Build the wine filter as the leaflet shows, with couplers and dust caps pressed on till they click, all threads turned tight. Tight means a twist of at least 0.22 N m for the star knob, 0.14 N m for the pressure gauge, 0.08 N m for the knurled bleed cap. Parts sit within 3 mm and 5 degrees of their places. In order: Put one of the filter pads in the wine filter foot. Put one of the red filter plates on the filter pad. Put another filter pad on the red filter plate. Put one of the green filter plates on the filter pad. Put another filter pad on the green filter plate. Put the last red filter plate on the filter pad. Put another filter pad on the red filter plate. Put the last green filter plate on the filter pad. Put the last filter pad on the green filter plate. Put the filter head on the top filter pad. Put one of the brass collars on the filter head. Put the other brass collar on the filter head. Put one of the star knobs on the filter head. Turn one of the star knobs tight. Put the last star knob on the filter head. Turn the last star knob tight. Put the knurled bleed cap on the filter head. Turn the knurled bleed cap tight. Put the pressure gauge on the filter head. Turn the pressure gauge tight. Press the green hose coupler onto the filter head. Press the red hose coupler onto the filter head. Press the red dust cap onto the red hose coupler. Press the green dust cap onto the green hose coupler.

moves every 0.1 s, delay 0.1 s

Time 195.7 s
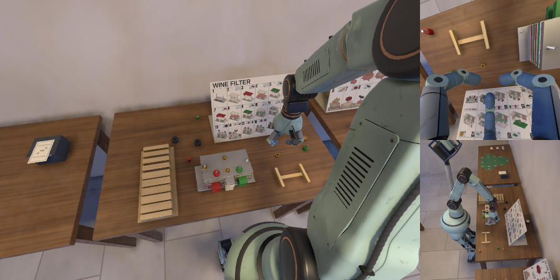C556 R571642343512599495416513553035t500474632i522513633m478512632e556516289 E490556

hold
hold
hold
hold
hold
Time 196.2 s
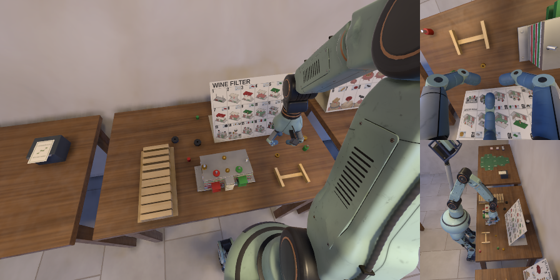C556 R570643343511599494416513553035t500474632i522513633m478512632e555516289 E490556

R503511503501501501500
R506523505501502502500
R510532507501503502500
R513539509502503502500
R516540510502503503500
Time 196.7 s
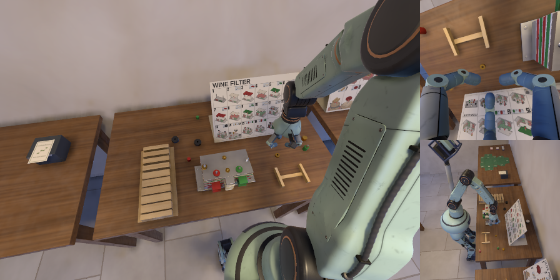C556 R573652345509599495417510556035t500474632i522513633m478513632e558520296 E490556

R518538511503504504500
R519537511503505504500
R519535511503504504500
R514530508502503503500
R508523504501502502500
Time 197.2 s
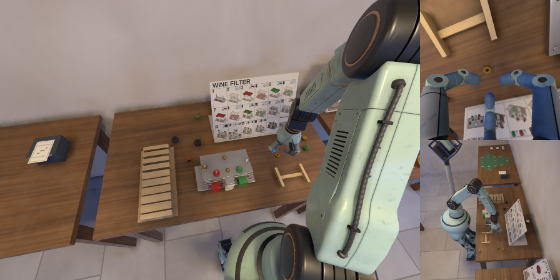C556 R582673351502600499421502562035t500474632i522513633m478513632e568534312 E490556

R503513501
hold
hold
hold
hold
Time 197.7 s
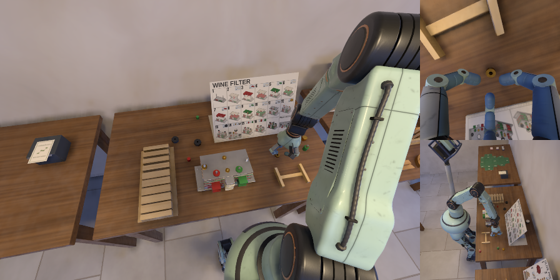C556 R584679352500600500423500563035t500474632i522513633m478513632e571539316 E490556

R499509501
R498517501
R499519500500501499500
R500516500
R499514500
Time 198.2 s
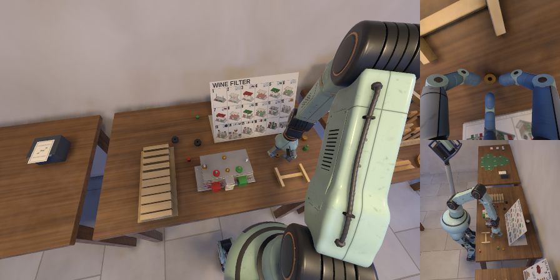C556 R584686352501600500423501564035t500474632i522513633m478513632e571543319 E490556

R500512500
R500508500
hold
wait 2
R500501500
R500502500
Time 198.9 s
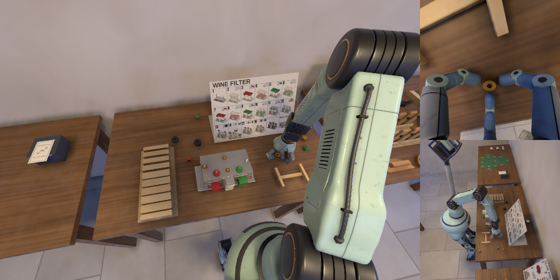C556 R583690353501600500423501564035t500474632i522513633m478513632e572547322 E490556

R500503500
R500500500
Ri501500501
hold
hold
hold
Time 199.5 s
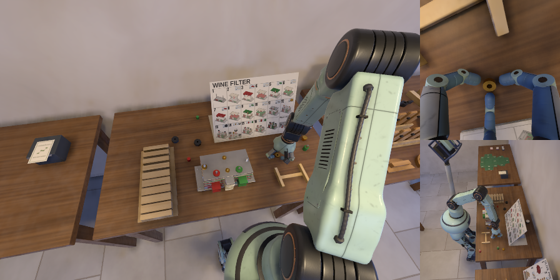C556 R583690353501600500423501564035t500474632i522513633m478512632e572547322 E490556

hold
Rt500505500i496497500m507496500
Rm508495500
Ri496497500m504498500
Rt500503500i496498500m504498500
Rt500503500i496498500
Rt500503500i496498500
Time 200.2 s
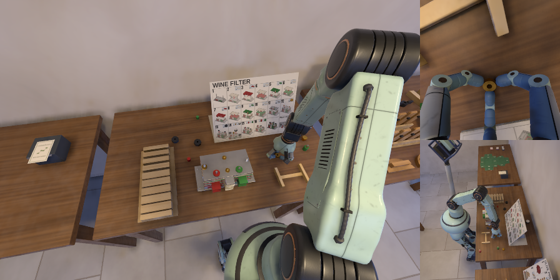C556 R583690353501600500423501564022t500480632i517509632m485509632e572547322 E490556

Rt500499500i499500500
Rt500501499i497498498m503498498
Rt500504497i494497496m506496496
Rt500506497i493496495m508496495
Rt500505497
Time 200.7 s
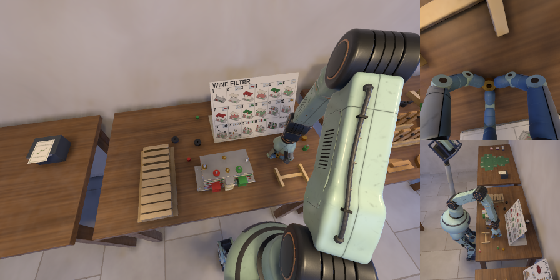C556 R583690353501600500423501564017t500482632i514508632m487507632e572547322 E490556

Rt500505498i493496496m507496496
hold
hold
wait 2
R494485497
R487470494500500501500
